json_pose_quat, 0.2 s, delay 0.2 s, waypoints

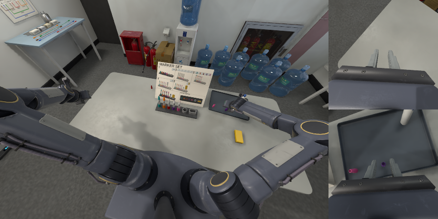R 646 -353 57, 56 -15 -82, -26 -97 0, 35. L 370 626 206, 52 33 -79, 54 -84 0, 26. Base. Head 14 56. Camera 41 18 760, 54 14 -83, 24 -97 0
{"right": {"position": [0.646, -0.353, 0.057], "rotation": [0.040, 0.945, -0.123, 0.300], "gripper": 0.035}, "left": {"position": [0.370, 0.626, 0.206], "rotation": [0.090, -0.908, -0.266, -0.311], "gripper": 0.026}, "base": [0.000, 0.000, 0.000], "head": [0.245, 0.977]}

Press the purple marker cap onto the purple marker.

{"right": {"position": [0.648, -0.354, 0.026], "rotation": [0.039, 0.946, -0.119, 0.300]}, "left": {"rotation": [0.092, -0.906, -0.266, -0.315]}, "base": [0.000, 0.000, 0.001], "head": [0.243, 0.977]}
